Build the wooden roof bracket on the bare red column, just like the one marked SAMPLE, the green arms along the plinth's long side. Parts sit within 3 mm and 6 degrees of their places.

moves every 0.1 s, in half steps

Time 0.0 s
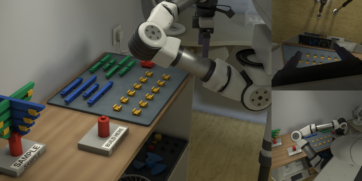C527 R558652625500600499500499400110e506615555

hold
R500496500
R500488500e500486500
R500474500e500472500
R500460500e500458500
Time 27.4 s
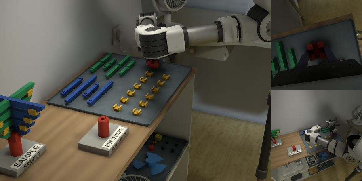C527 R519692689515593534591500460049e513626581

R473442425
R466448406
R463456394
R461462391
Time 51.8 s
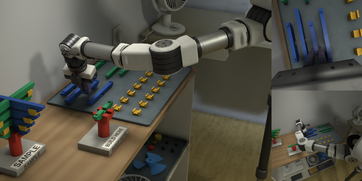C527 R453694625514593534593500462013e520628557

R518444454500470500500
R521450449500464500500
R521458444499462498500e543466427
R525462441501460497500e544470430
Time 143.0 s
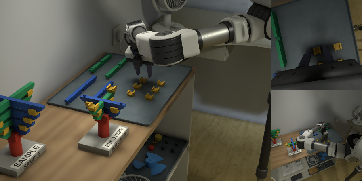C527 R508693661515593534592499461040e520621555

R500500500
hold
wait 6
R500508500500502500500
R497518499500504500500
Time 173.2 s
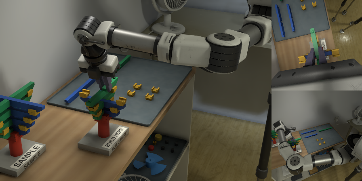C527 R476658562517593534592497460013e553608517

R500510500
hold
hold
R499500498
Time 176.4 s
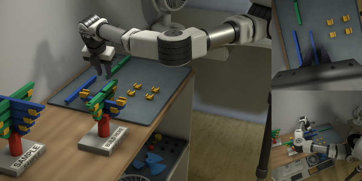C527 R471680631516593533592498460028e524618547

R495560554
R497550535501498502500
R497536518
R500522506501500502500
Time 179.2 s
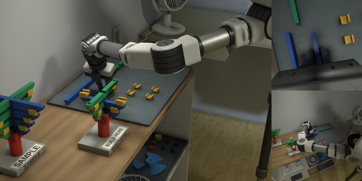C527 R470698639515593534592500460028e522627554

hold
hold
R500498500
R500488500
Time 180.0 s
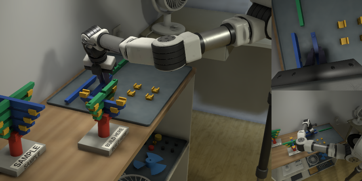C527 R470689638513593535594500466013e522622552

R497408484500464500500
R496410474500460500500
R496412468500458500500
R495416460502460499500
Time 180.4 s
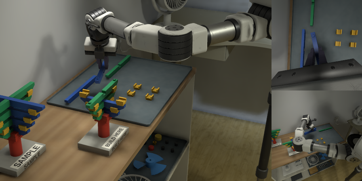C527 R469671634503593537600500492013e526611544

R494420451502460499500
R494430439499460498500
R496436432499460498500
R496444423500460500500
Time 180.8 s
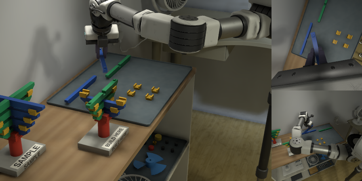C527 R468657623493593536598499520013e533602535

R494452418500460500500
R494460413500460500500
R496468411500460500500
R494476407500460500500
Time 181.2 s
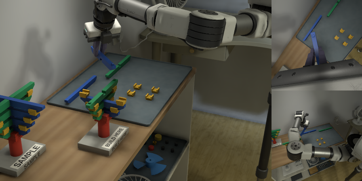C527 R467648606483593533589500546013e544595525

R494484405500460500500
R496490404500460500500
R497496404500458500500
R495502403497458499500
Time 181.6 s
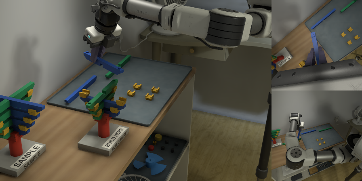C527 R466646587474593527572500569013e555592518

R495508403497460499500
R496516404500460500500
R497522408500462500500
R497526423500468500500
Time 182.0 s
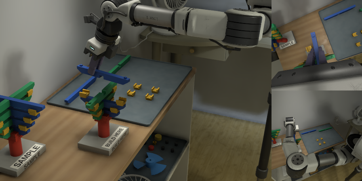C527 R466648570469593520553500585013e563591514

R498526444498476501500
R497526467498486501500
R499520485
R499512496
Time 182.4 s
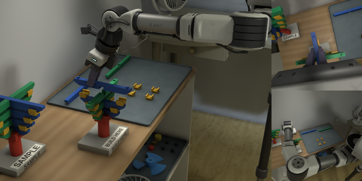C527 R465653560466593514540500592013e566592512

hold
hold
hold
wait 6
R502504499501500502500
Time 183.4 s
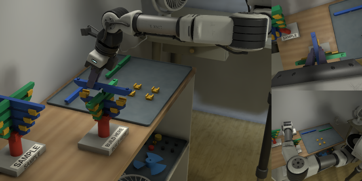C527 R465654560466593514540501592013e566592512

R502510499
R502518499
R498516501
R498512501
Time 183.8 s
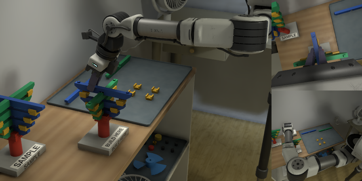C527 R465657560465593515540501592013e566593512

R500506500
R500506500
R500508500
R500508500
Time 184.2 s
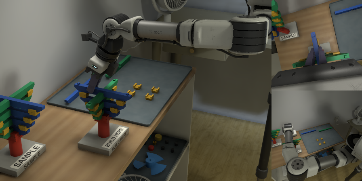C527 R465659560465593515540501592013e566594512

R500508500
R500506500
R500506500
hold
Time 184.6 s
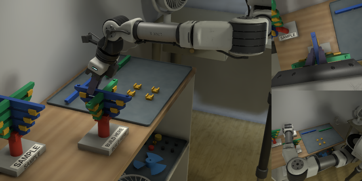C527 R465660560465593515540501592013e566595512

hold
hold
R500500500500500500515
hold
hold
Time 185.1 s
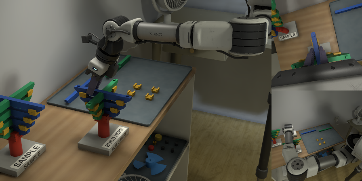C527 R465660560465593515540501592018e566595511

hold
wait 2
R500494500
R500482500
R504462505500504500512
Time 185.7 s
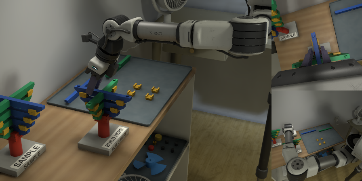C527 R465659560465593515540501592028e566594512

R508440512500508500500
R520436527500518500500
R533452548500530500500
R545478565500538500500
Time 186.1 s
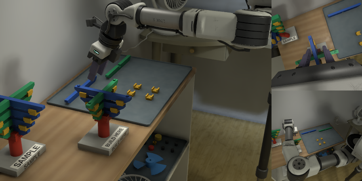C527 R469648565467593519551501586040e568590512

R549498572500542500500
R551514571499542498500
R549524572499542498500
R549530570502540499500
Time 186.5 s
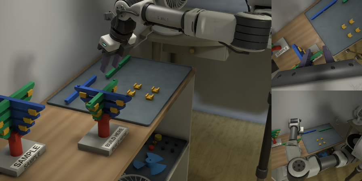C527 R478648577473593526570501571040e567592511

R548534568502542499500
R547536566500542500500
R547538566499542498500
R547542565499540498500
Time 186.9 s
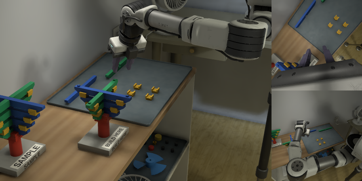C527 R488656593483593533589501545040e564598512

R546544563500540500500
R546546561500540500500
R546548561500542500500
R543552559500542500500
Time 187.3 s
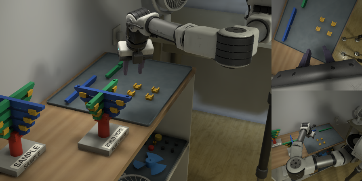C527 R498665605493593536598500518040e558604514

R542552558500542500500
R541554554499540498500
R540558552499540498500
R537562549500540500500
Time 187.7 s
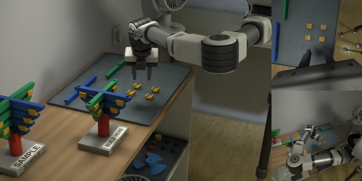C527 R506676616504593537599500490040e550610518

R536566545500542500500
R529564537500538500500
R522560527500530500500
R513550515500520500500
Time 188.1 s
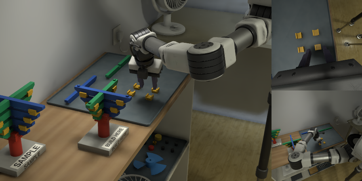C527 R512689623513593535593500464040e544618524

R507534508
R503518501
R500508500500500500500
hold
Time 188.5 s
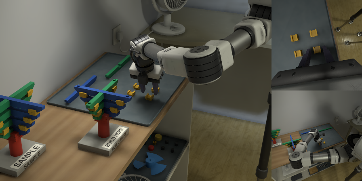C527 R513694624515593534592500460040e542620525

hold
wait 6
R500508500
R500516500
R500522500
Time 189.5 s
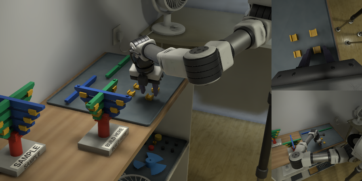C527 R513695624515593534592499460040e542621525

R500520500
R500518500
R500512500
R500506500
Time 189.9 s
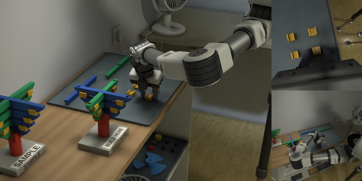C527 R513698624515593534592500460040e542623526

R500502500
R500502500500500500460
hold
hold
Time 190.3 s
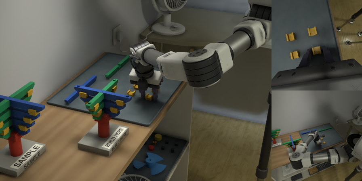C527 R513699624515593534592500460032e542623526

hold
hold
hold
R500498500
R500488500
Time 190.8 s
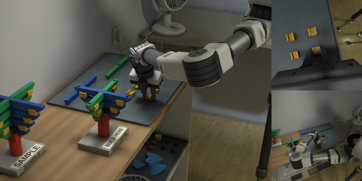C527 R513699624515593534592500460025e542623526

R500474500
R498452494
R493432485
R481416468
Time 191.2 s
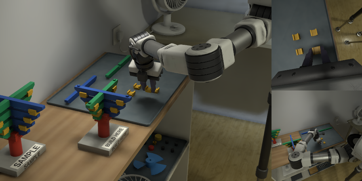C527 R512688623515593534592500460025e543618524

R474410454
R465412440
R461418433
R456426426
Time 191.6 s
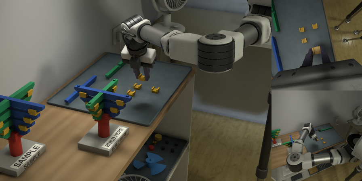C527 R505671611515593534592500460025e549609519

R455432422
R452438419
R451442417
R451446415
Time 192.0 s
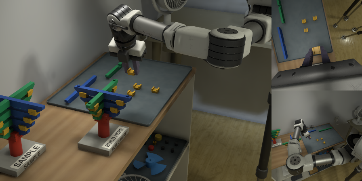C527 R495659594515593534592500460025e554604516

R449450411
R447456410
R447462410
R449474416
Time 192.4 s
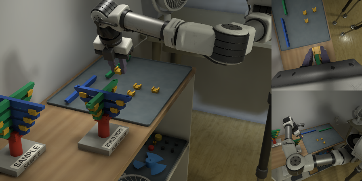C527 R485650576515593534592500460025e556602515

R453486423
R463502439
R475516456
R485522475
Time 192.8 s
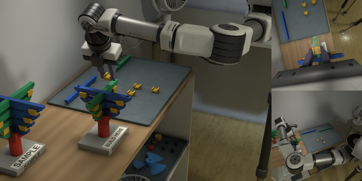C527 R478651565515593534592499460025e554602516

R494520489
hold
hold
hold
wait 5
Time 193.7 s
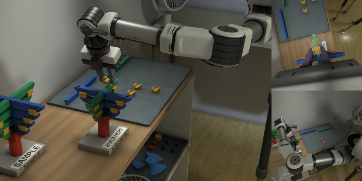C527 R478653564515593534592499460025e554603516

R505502515
R513504532
R519506544
R522504546
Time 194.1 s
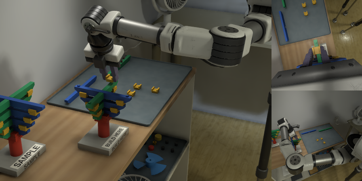C527 R480654571515593534592499460025e554603516

R517504539
R511502526
R504504513
R502504506
